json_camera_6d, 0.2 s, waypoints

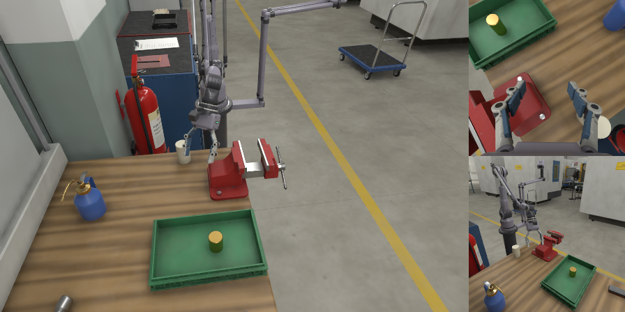R -116 0 949, -22 96 17, -91 -27 33, 79. Camera 1555, 0 -77 -64
{"arm": {"position": [-0.116, 0.000, 0.949], "rotation": [-0.363, 0.083, -0.928, -0.905, -0.268, 0.330], "gripper": 0.079}}

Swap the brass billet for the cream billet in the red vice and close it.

{"arm": {"position": [-0.156, -0.098, 1.037], "rotation": [-0.417, 0.092, -0.904, -0.874, -0.314, 0.371], "gripper": 0.079}}
